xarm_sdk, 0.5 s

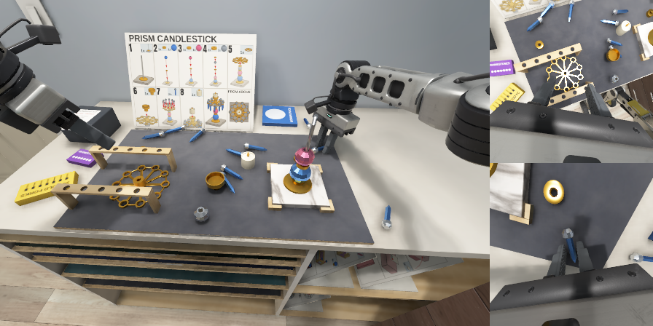R 610 -204 25, -4 7 -100, 87 50 0, 21. L 407 295 191, 36 -22 -91, -52 -85 0, 58. Base. Head 3 44. Camera 122 5 411, 72 4 -69, 6 -100 0
right.set_servo_cartesian([609.8, -203.9, 24.6, 180.0, -4.4, 119.7])
right.set_gripper_position(163)
left.set_servo_cartesian([406.5, 294.5, 190.9, 179.9, -25.1, -31.3])
left.set_gripper_position(447)
base.move(0.0, 0.0, 0.0)
head.move(3.3, 43.9)

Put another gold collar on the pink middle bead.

right.set_servo_cartesian([581.8, -159.7, 66.2, 179.8, -19.3, 119.9])
left.set_servo_cartesian([406.4, 294.3, 191.0, 179.9, -25.1, -31.3])
